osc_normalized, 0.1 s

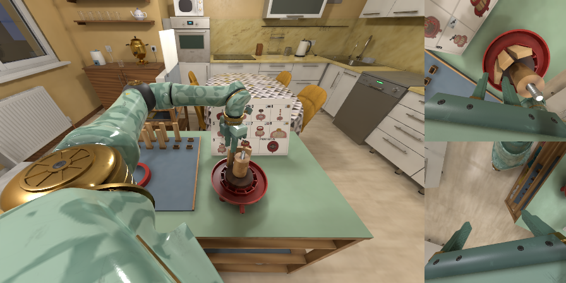R 390 -271 378, 0 0 -100, 0 100 0, 110. L 466 345 177, 0 0 -100, -21 -98 0, 30. Base. Head 50 40. Camera 133 65 563, 49 59 -64, 76 -64 0

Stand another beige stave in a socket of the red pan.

[0.000, 0.000, 0.000, 0.000, 0.000, 0.000, -1.00, -0.056, 0.115, 0.022, 0.000, -0.002, -0.036, 0.45, 0.000, 0.000, 0.000, 0.000, 0.000]
